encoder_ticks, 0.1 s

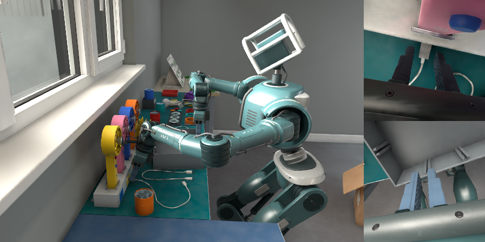R joints 96 23 -85 118 -82 92 -80, 339 -26 128, 2 4 -100, -8 -100 -4, 12. L joints 85 37 -90 85 71 -73 49, 597 187 41, 35 -1 -94, -3 -100 0, 31. Torso joints 253. Base. Camera 403 1183 631, 1 -94 -34, -100 -2 2
3145,2314,1082,3387,1110,3093,1132,12,3018,2466,1020,3012,2856,1222,2610,31,253,0,0,2048

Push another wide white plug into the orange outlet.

3099,2402,1129,3374,1188,3048,1169,28,3041,2483,1035,3050,2873,1187,2615,31,253,0,0,2048
